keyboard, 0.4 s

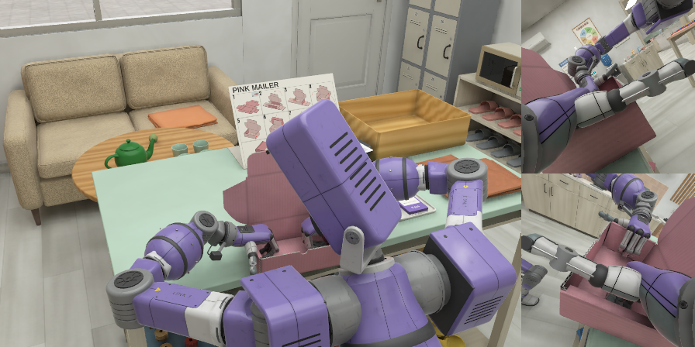R 152 865 1101, 9 99 -14, -98 6 -19, 14, tips 122 1 31, 20 32 95, 3 28 94, -6 33 95. L 24 849 1062, 44 89 11, -85 45 -27, 17, tips 122 -1 30, 20 -34 97, 5 -33 111, -10 -34 97. Base. Camera 1679, 0 48 88, 100 1 0

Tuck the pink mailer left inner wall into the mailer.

L> a15 r7 s4 x7 thumb 0 2 2 index 1 3 -1 ring 1 3 -3 B 0 0 -0.1
